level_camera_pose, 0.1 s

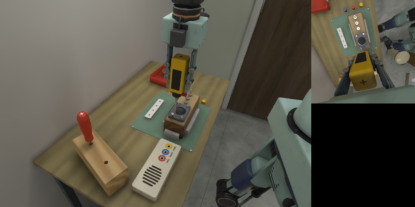R 74 303 463, 1 100 0, 89 -1 -45, 41. Camera 525, 1 64 77, 100 -2 0
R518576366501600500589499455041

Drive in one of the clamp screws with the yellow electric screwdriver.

R518575366501600500589499455028
